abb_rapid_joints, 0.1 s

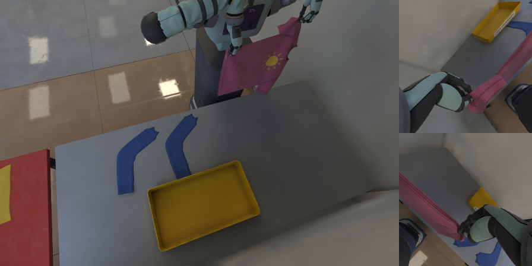R joints 100 71 -48 137 156 -126 137, 273 -144 431, -33 0 -94, 94 0 -33, 0, tips 11 45 100, 18 37 102, 3 48 105. L joints 140 85 -83 133 162 -111 113, 250 167 493, -33 0 -94, -94 0 33, 0, tips 14 -38 102, 23 -47 104, 4 -46 103. Torso joints 315. Base. Camera 813 -488 998, -36 16 -92, 31 95 4
T_ROB_R: MoveAbsJ [100.3,70.8,-47.9,136.9,156.1,-126.1,137.1], vmax, fine, tool0;
T_ROB_R: g_MoveTo 0.0;
T_ROB_R: Set_thumb [11.2,44.5,99.7];
T_ROB_R: Set_index [17.8,37.1,102.1];
T_ROB_R: Set_middle [3.2,47.7,105.2];
T_ROB_L: MoveAbsJ [139.8,84.8,-82.6,132.6,162.3,-110.7,113.0], vmax, fine, tool0;
T_ROB_L: g_MoveTo 0.0;
T_ROB_L: Set_thumb [14.2,-37.9,101.9];
T_ROB_L: Set_index [22.8,-47.2,104.1];
T_ROB_L: Set_middle [3.5,-46.1,103.4];
Set_torso [315.0];
Set_base [0.0,0.0,0.0];

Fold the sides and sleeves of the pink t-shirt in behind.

T_ROB_R: MoveAbsJ [101.1,70.5,-48.6,136.1,158.0,-126.2,137.2], vmax, fine, tool0;
T_ROB_R: Set_thumb [16.0,61.3,89.5];
T_ROB_R: Set_index [15.9,27.0,95.9];
T_ROB_R: Set_middle [4.1,36.6,99.6];
T_ROB_L: MoveAbsJ [149.8,84.8,-93.8,132.5,164.1,-107.6,108.9], vmax, fine, tool0;
T_ROB_L: Set_thumb [17.0,-60.8,88.7];
T_ROB_L: Set_index [16.3,-31.1,96.1];
T_ROB_L: Set_middle [3.5,-40.1,100.2];
Set_torso [313.9];
